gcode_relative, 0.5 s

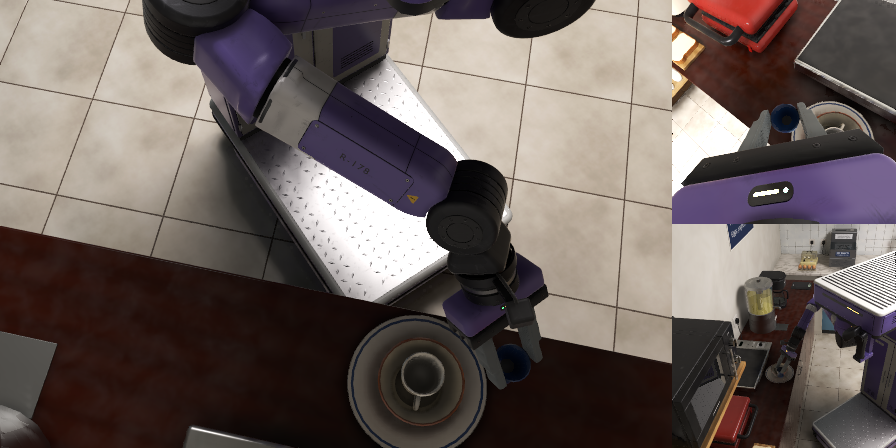R 655 -228 153, 60 1 -80, 3 -100 0, 46. Camera 633 -479 1005, -28 18 -94, 55 84 0

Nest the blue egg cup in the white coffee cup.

G91 G1 X-46.9 Y-77.1 Z-10.2 A-0.1 B0.0 C-11.6 S36.6
